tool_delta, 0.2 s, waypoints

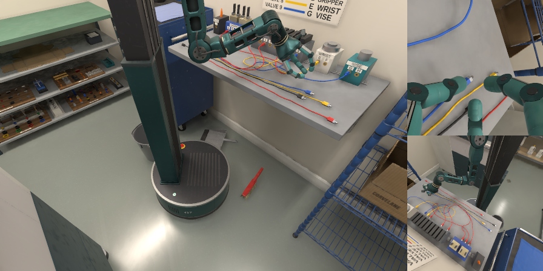R 392 429 757, 65 63 -43, -22 -39 -90, 25, tips 0 -21 152, 18 11 152, -18 11 152. Base. Camera 1391, -2 72 69, 100 3 0

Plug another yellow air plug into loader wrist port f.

R507545543481491517501t500500500i500500500m501500499 B500500500
